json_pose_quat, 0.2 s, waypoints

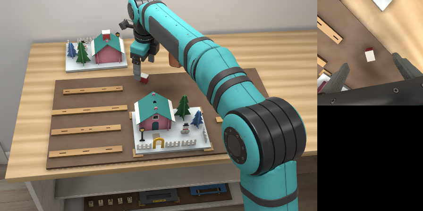R 758 482 77, 0 0 -100, 97 -24 0, 95. Camera -107 299 841, 67 10 -73, 18 -98 3
{"arm": {"position": [0.758, 0.482, 0.077], "rotation": [0.002, -0.787, -0.617, 0.001], "gripper": 0.095}}

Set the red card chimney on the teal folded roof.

{"arm": {"position": [0.760, 0.483, 0.061], "rotation": [0.001, -0.787, -0.618, -0.002]}}
